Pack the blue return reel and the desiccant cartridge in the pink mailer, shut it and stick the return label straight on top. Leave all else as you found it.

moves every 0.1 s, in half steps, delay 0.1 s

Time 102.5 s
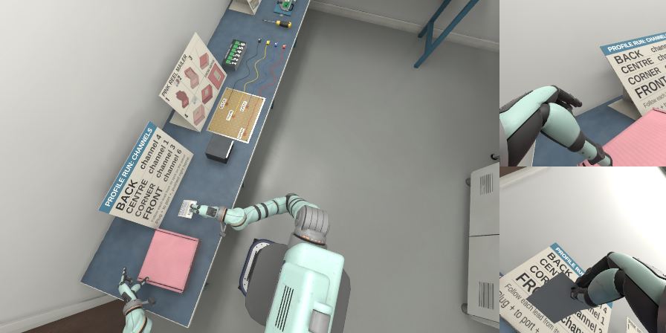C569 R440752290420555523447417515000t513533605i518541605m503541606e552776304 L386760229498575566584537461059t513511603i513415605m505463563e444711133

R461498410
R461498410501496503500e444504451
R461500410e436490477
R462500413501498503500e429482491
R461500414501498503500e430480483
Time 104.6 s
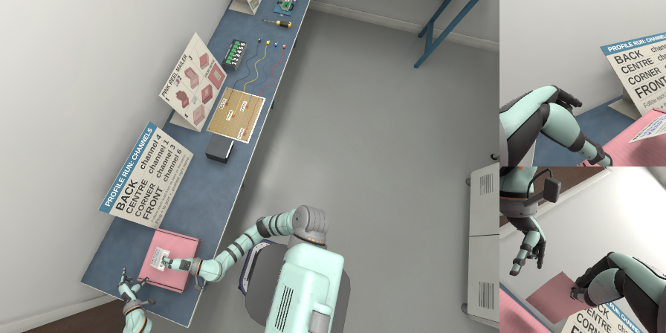C569 R417753242416550521451414512000t513533605i518541605m503541606e520774276 L386760229498575566584537461059t513511603i513415605m505463563e444711133

R504524498 L504498501
R507530497
R508530498 L504496505
R514528500 L507498512
R520528499 L510500521
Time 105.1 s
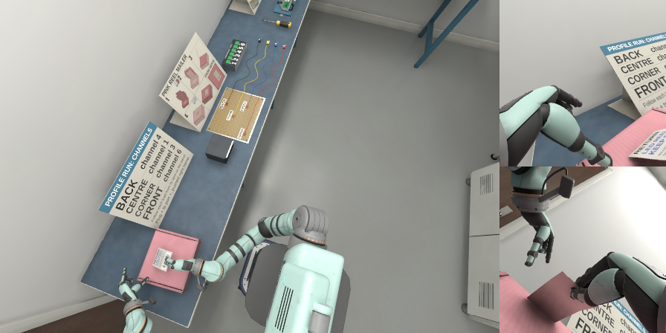C569 R418761241416550521451413512000t513533605i518541605m503541606e522775276 L386761229498575566584537461059t513511603i513415605m505463563e444712133

R522532495 L515504536
R523534494 L519508548
R521532497m501493496e514506504 L524514559
R517528499e508504506 L526518563
R512522501 L524522554
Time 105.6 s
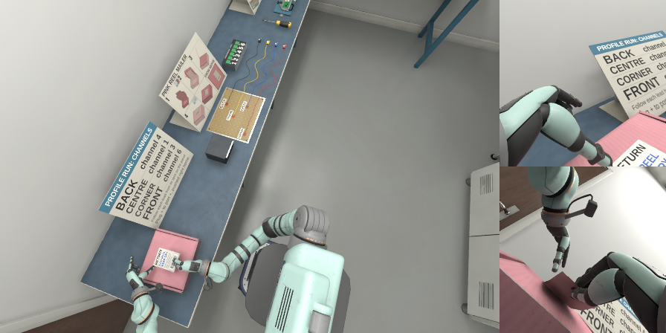C569 R423770240416550521451413512000t513533605i518541605m503541606e528777277 L391764241498575566584537461059t513511603i513415605m505463563e442716140

R508514498 L518524541
L511522527
L508518513
L505512503
L502506501
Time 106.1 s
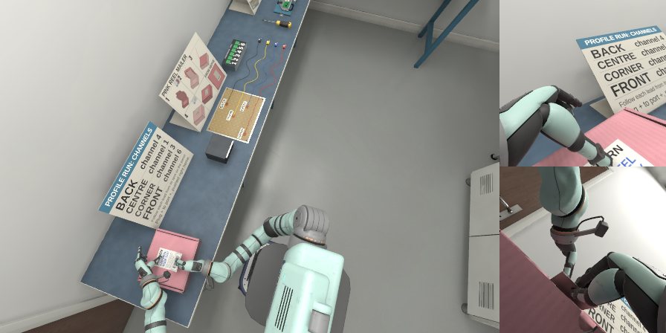C569 R424773239416550521451413512000t513533605i518541605m504541605e529778277 L394770249498575566584537461059t513511603i513415605m505463563e442724147

L502504501
L503504502
hold
Lt497500500
R502496501498500499500t501511496i499494497m500495497
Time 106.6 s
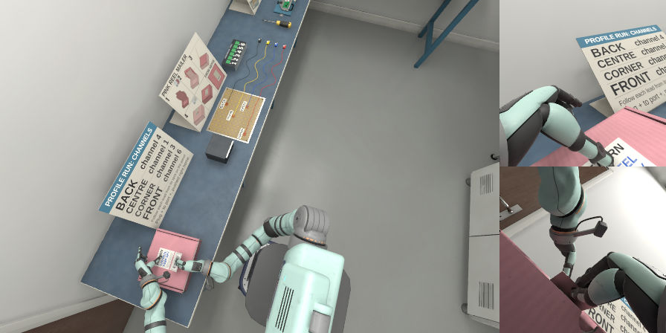C569 R424773239416550521451414512000t513533605i518541605m504541605e529778277 L394771249499575566584536460059t515510603i513415605m505463563e442723147

R499494502496502488500t500504499i500498499m500498499
R495490504493502474500t500499500i500501500m500501500 Lt496500500
R492490504492500468500t500498500m500501500
R492490504490500467500t500498500i500502501m500502500e478492490 Lt496501499
R491492506490500465500t500497500i500502501m500503500e468486498
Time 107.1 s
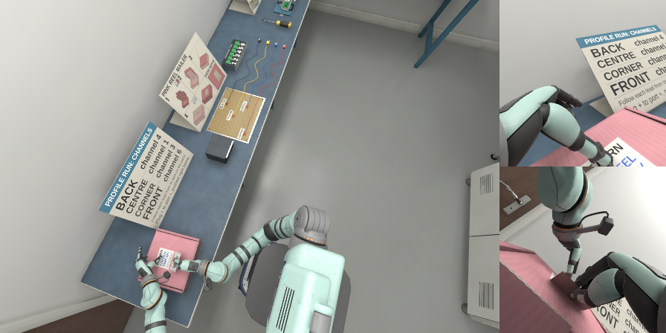C569 R423772240427566519436425516000t512531605i518542605m503542606e528777273 L394771249499575566584536460058t514509604i513415605m505463563e442723147

R489494505490500465500t500494500i500507500m500507500e463484495 Lt496502499
R492494504490500465500t500487500i499512500m500512500e462482492
R496496502492498466500t500484500i500514500m500512500e465482491 Lt496501499
R503496499493498474500t500486499i500509500e477486492
R511494498495500482500t500490499 Lt495501499
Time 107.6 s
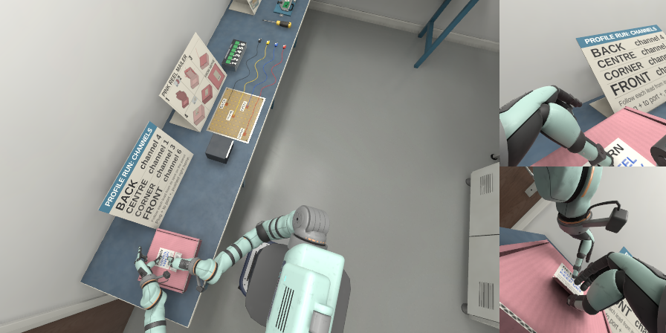C569 R422772240453587512415451521022t513520604i518555606m503555606e519773272 L393771249499575566585536460060t515511603i513415605m505463563e442723147

Rt500493499e493498496
Lt491497501
Rt500496500 Lt491496501
Rt500504501 Lt490495500
Rt500508501 Lt490495500
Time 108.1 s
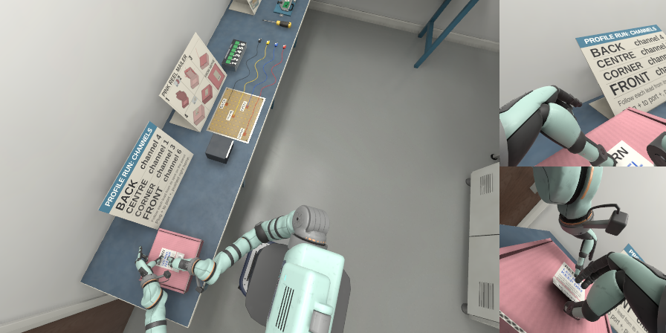C569 R423772240457590511413456522031t513513603i518556606m503557606e518772271 L394771249499575566585536461062t516513602i513415605m505463563e442724147

Rt500509501 Lt490494500
R499500502 Lt491494501
R499500502 Lt493494501
R499498502 Lt490494500
Lt492494500
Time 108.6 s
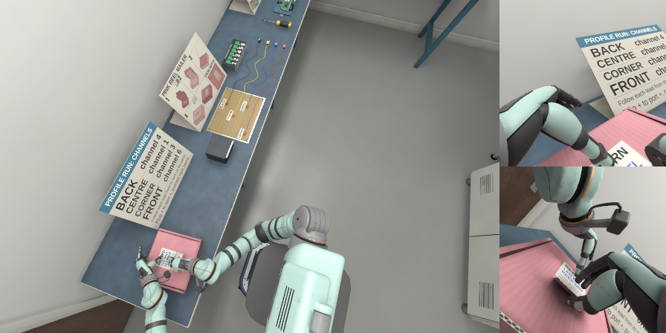C569 R423772240457590511413456522022t513522605i518556606m503557606e517772271 L394771249499575566585536461061t515512603i513414605m505463563e442724147

Lt491493500
Lt492494500
Lt491494500
Lt497495501
Lt498496500
Lt496496500
Lt497497500
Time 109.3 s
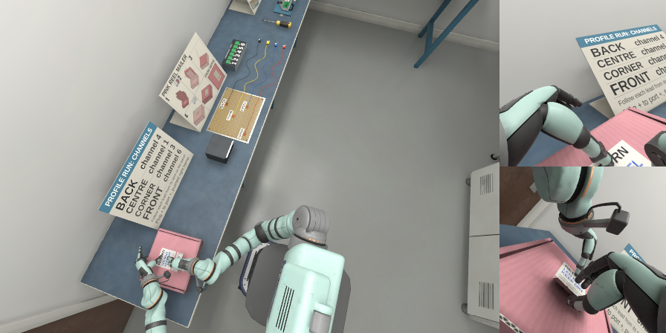C569 R423772240457590511413456522022t513522605i518556606m503557606e517772271 L394771249499575566585536461058t514509602i513414605m505463563e442724147

Lt496496500
Lt495496500
Lt497496500
Lt495497500
Lt499498500
Lt495498500
Lt496498500
Lt496498500
Lt495498500
hold
Lt497498500
R502498501 Lt495498500
R510498499e500500507 Lt496498500
R522494495e501500517
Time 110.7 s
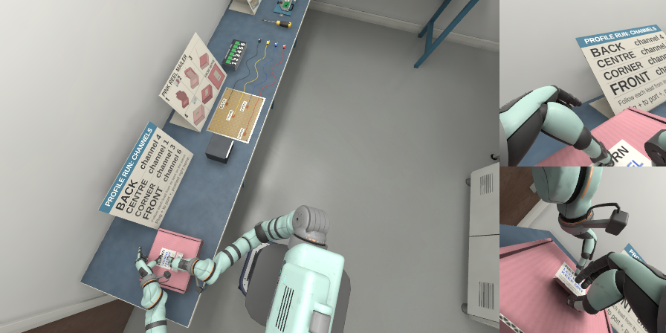C569 R423772240457590511413456522022t513522605i518556606m503557606e517772271 L394771249498575566585536461057t515508602i513413605m505463563e442724147

R525484495499494502500e497498529 Lt499498500
R521472497499488504500e491494539 Lt496498500
R502466501500482507500e481488550 L507494500t495498500
R479466503499474512500e469474566 L514486497
R456482502500470514500e456456581 L502478487
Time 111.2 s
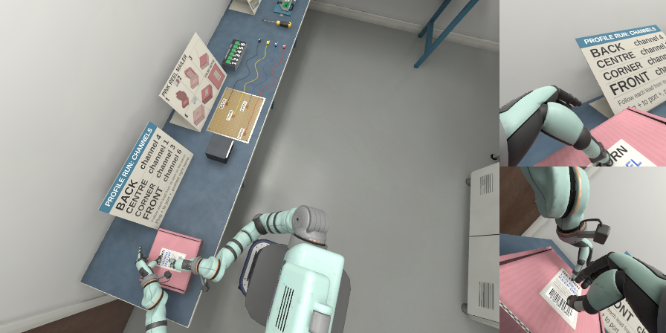C569 R426766238452588506413452513022t513522605i518556606m503557606e516771280 L395771249498575566584536461056t512506602i513413604m505463563e442724147

R437500501500468514500e454446577 L480476475t501503501
R426510504498468513500e459452555 L460482462t502505501
R423512504498468513500 L448490451t501504501
R430516504499472512500 L453502455t499502500
R443518506501478510500 L465510465t501501500
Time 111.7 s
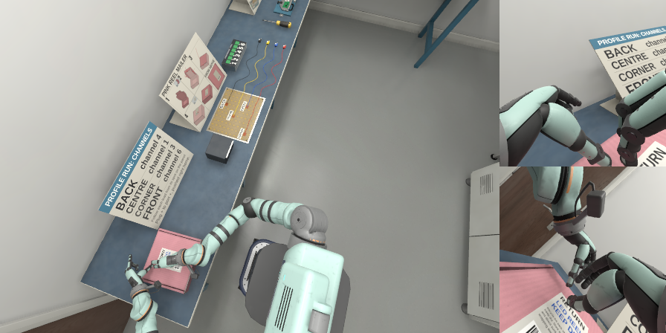C569 R407768238442581491420442488022t513522605i518556606m503557606e504759296 L386767240498575566584537461060t512510603i513413604m505463563e442719143

R465522503500486507500 L482516481
R486524503 L494514494
R521516497499498502500 L503508499t501500500
R555508489
R570504484t500495501
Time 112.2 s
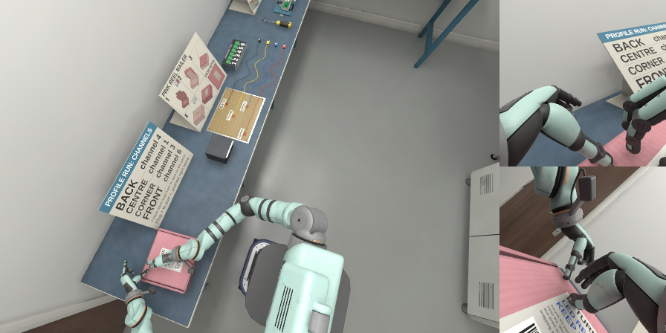C569 R403773238440579486424438481018t513526604i518556606m503557606e502756297 L382771235498575566584537461059t514510604i513413604m505463563e443721142

R574504482t500494501e542532509 Lt498501500
R574504482t500493501
R573502484t500492502 L502502504
R555502508t500491502 Lt497501499
R529502536t500490502
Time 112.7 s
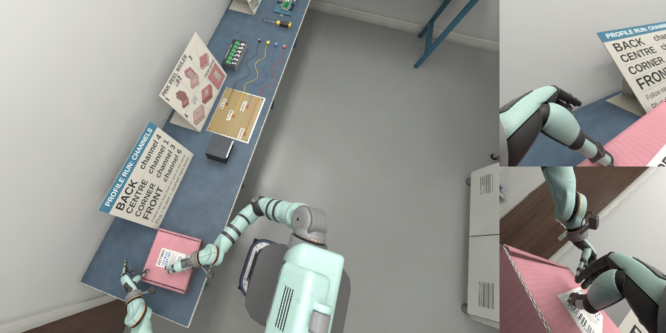C569 R422773233440579485424438481018t513526604i518556606m503557606e514765299 L381771235498575566584536461060t514510603i513413604m505463563e442720143

R489502543t500490502
R449502534t498489502e468472515
R430502526t497489501e453464505 Lt497501500
R424504524t496489501
R422504523t495489501
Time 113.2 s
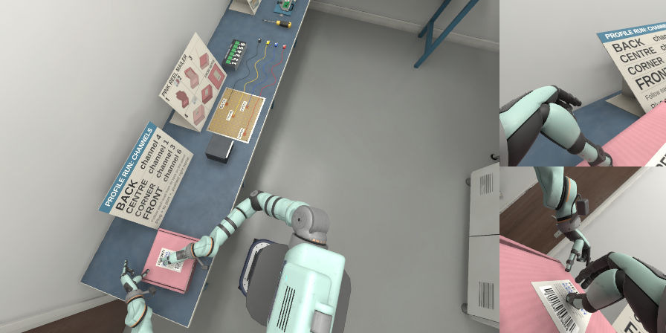C569 R414773241440579485424438481020t516524604i518556606m503557606e512761304 L382770236498575566584536461060t513510603i513413604m505463563e442720143

R425504523t495489501 Lt497501499
R454504534t494489501 Lt497502499
R492506548t494489501
R530506534 Lt496502499
R558506507t493488501
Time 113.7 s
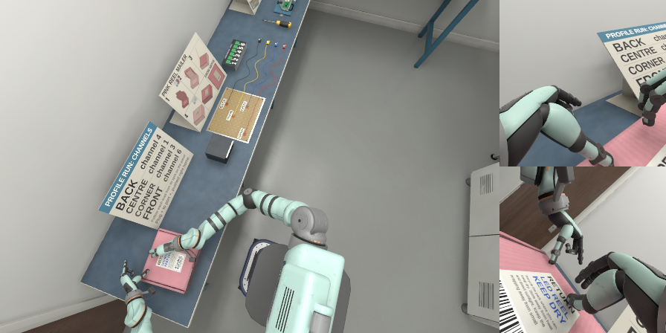C569 R403772249440579485423438481020t514524604i518556606m503557606e505754305 L381771235498575566585536461060t514511603i513413604m505463563e442720143

R572506490t495487501e543530514
R574506482e544530510 Lt495500499
R575506480t500486502e547530505
R573506481t502485502
R549506487t503485502 Lt494499499
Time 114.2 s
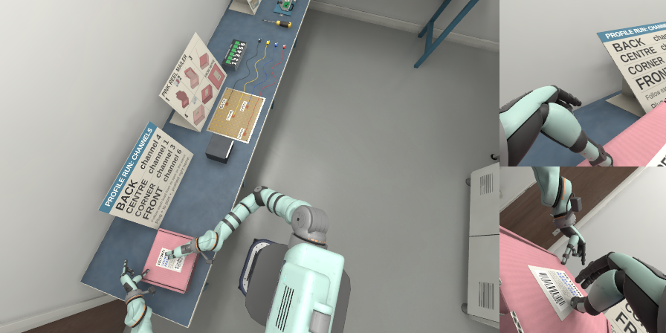C569 R422773246440578485424438481021t507524604i518556606m503557606e516761309 L382770236498575566584536461060t513511603i513413604m505463563e442720143

Rt505485502 Lt495499499
Rt505485502 Lt496499499
R503506499t506485502
Rt506485502 Lt495498500
Rt507484502 Lt494497500
